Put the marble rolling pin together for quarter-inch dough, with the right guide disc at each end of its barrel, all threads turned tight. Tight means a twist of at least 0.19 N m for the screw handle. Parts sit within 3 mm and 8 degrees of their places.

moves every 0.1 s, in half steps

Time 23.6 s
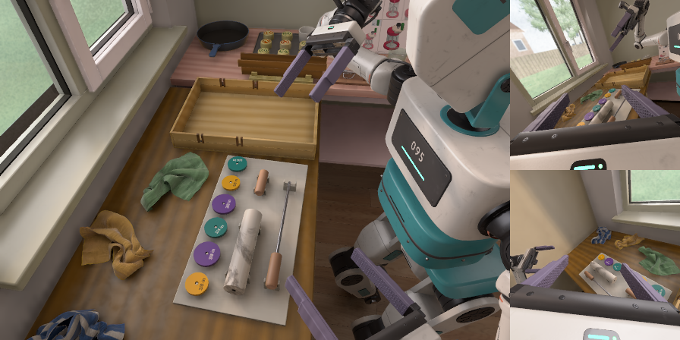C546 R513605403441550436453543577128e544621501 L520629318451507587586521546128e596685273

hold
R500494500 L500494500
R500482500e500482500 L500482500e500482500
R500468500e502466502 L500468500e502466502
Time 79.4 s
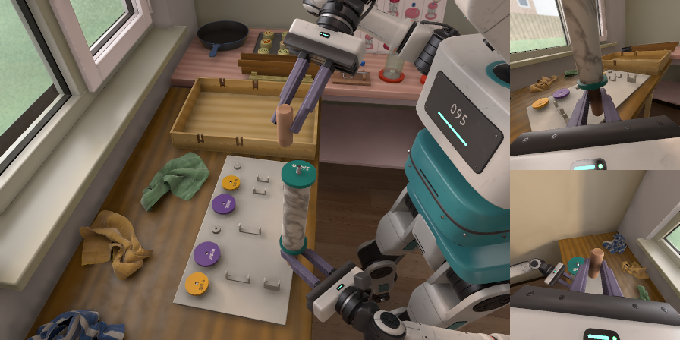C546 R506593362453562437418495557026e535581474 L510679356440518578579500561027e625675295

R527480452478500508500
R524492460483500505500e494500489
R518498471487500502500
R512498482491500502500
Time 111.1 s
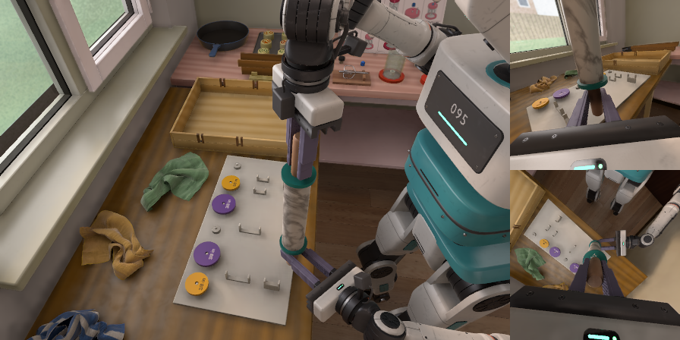C546 R512609353501600500535499406027e537564421 L510679356440518578579500561027e625675295

R502500500500586500500
R502500500500606500500e510482502
R502498500500608500500
R502498500500608500500
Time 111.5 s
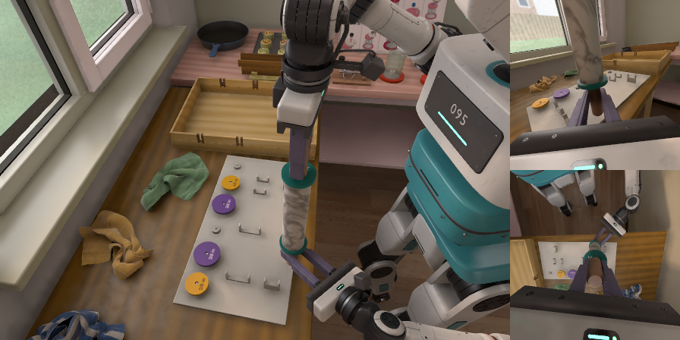C546 R512609353501600499458500409027e539561421 L510679356440518578579500561027e625675295

R500500500500610500500
R500500500500610500500
R502498500500608500500e513480496
R502498500500608500500
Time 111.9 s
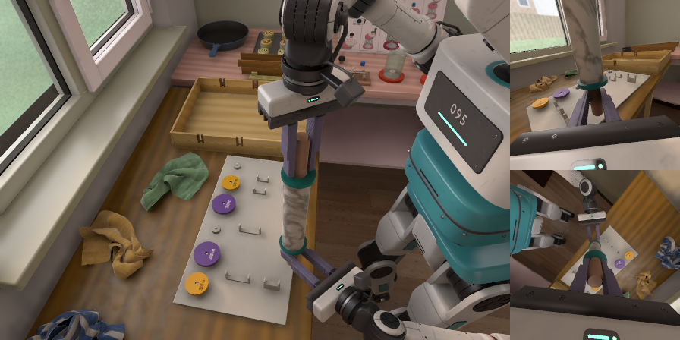C546 R512609353501600500404501471027e541558421 L510679356440518578579500561027e625675295

R502498500500608500500
R500500500500608500500
R500500500502608500500
R502500500502608500500e518482493
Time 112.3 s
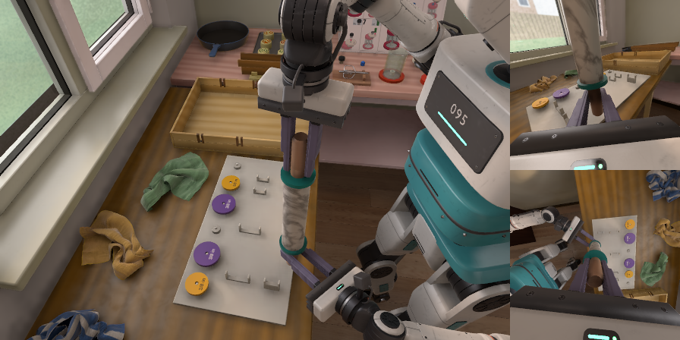C546 R512609353501600500414501551027e543555420 L510679356440518578579499561027e625675295

R502498500500608500500
R502498500500608500500
R502498500502608500500
R502500500502608500500
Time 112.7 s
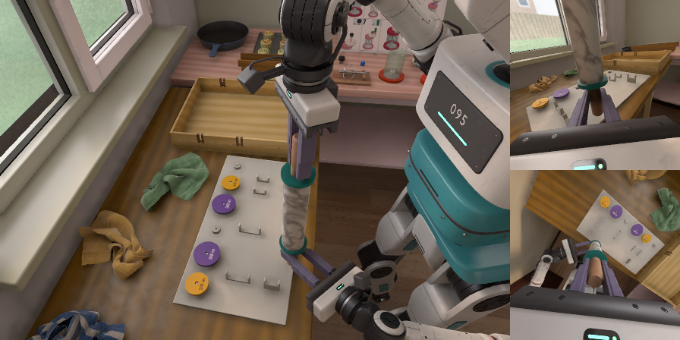C546 R512609353501600500480501598027e547551419 L510679356440518578579500561027e625675295

R500500500502608500500e522480490
R500500500502608500500
R502498500502610500500
R502498500502610500500
